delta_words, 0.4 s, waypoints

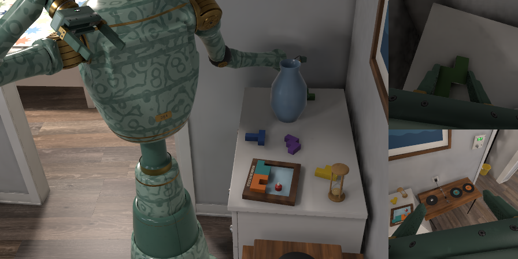R -242 453 1007, 67 54 -51, -46 -24 -85, 110. L 416 1093 1821, 62 78 -9, -14 0 -99, 50. Base. Camera 1118, -4 57 82, 100 7 0

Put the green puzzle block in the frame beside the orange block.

R right 0 L left 1 up 15 tipaway 0 close 10 B500500500
